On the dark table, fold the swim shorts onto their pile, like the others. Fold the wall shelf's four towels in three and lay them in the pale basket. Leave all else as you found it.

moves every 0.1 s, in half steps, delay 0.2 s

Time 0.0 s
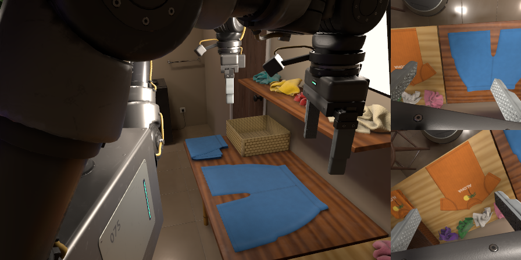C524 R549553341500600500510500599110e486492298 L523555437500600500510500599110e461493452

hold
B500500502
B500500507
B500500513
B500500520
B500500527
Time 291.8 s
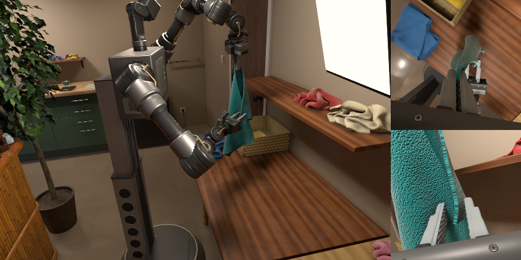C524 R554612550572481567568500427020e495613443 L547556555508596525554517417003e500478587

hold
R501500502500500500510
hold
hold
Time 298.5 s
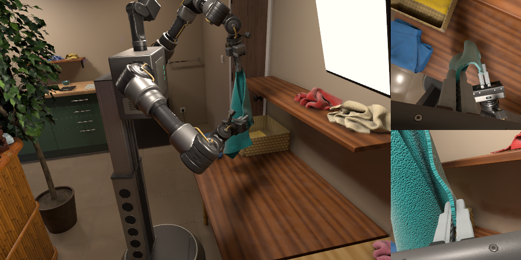C524 R557612541565495576576493435004e498600431 L550559559517597517533511406003e502477598

R511498459478484509500e507418456 L512516514493536495500
R510496462479484508500 L512518512492534493500
R512494461479484508500 L512518512494534492500
R511496463477484507500 L512518510494536492500
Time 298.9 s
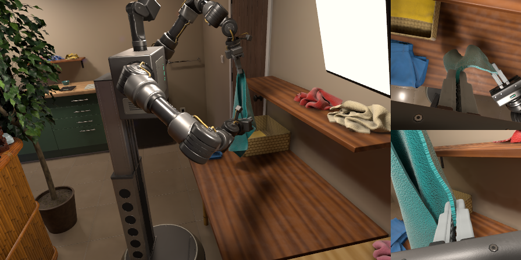C524 R559612533556510582583488445004e499585421 L552563562525597507509505401003e505477608

R513494462477484507500 L512518510493536495500e507506546
R513494467477484507500 L512518507493536495500
R512494470478484509500 L512518505492536493500
R512494470478484509500 L513518505492534493500
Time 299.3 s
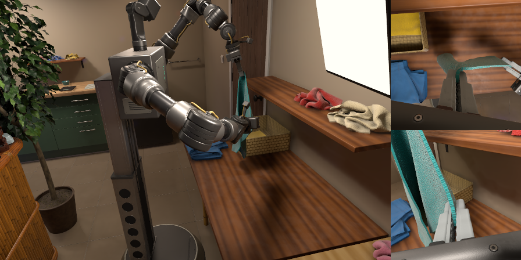C524 R562611525547525585588485456004e499572416 L555567564529595496485501401003e507478618

R510492471477484507500 L513518503492534493500
R511492472477484507500 L513518500495536494500
R512492474477484507500 L511520499495536494500
R512490474478484509500 L513520498494534492500
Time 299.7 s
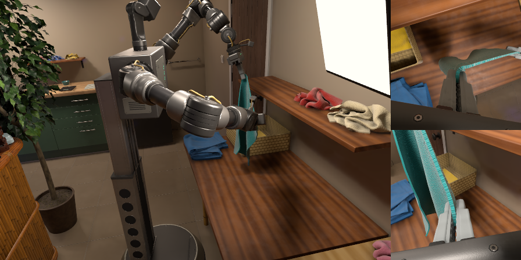C524 R564609519536540584593484468004e501561415 L557571564532594484462497408003e509481627

R512488474477484507500 L513520498492534493500
R513486478477484507500 L513520498492536493500
R515484477477484507500 L511522499493536495500e512528534
R516482479478484509500 L511522499493536495500e513528531
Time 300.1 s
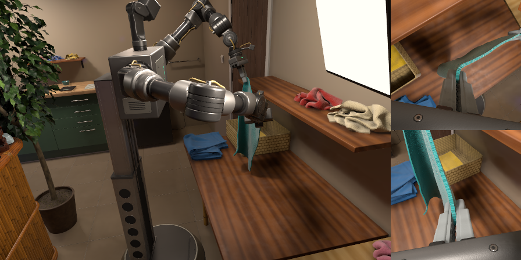C524 R566608514524555580597485481004e504551416 L560575564531591473440496420003e512486634

R516480479478484509500 L510522497492536493500e515530530
R516478479477484507500 L512522496492536493500
R516478479477486507500 L510524497492536493500
R515476481479486506500 L510524497492534493500
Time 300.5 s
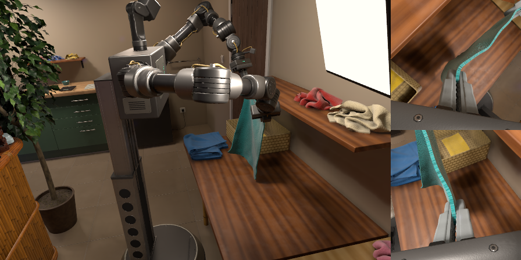C524 R569604509512567573599488494004e509541422 L562579563526588461422496437003e515492640

R516476483477484507500 L509524496494534492500e519544524
R519474484477484507500 L511524495495536494500e522550522
R520474486478484509500 L510524493493536495500
R518474487478484509500 L511526495493536495500
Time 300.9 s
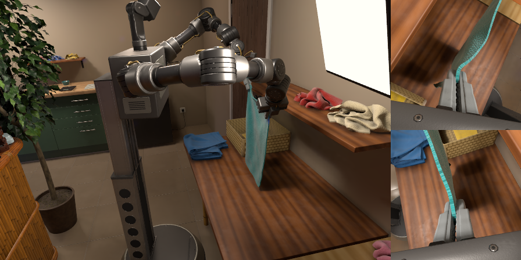C524 R573599505502578562600493506004e514531430 L564584562520585452409498458003e519500646

R517474489479486506500 L511526495493532495500
R510480493486490503500 L506516495496522496500
hold
L496498497
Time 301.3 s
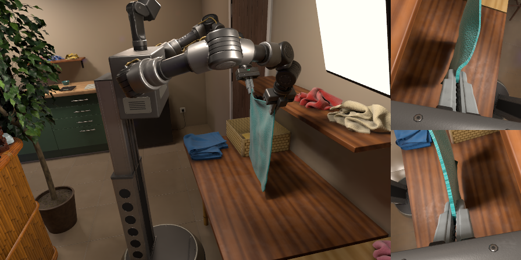C524 R577594503492586550599499516004e520521444 L567589561511582444402499480003e523508648

hold
R499500498
hold
hold
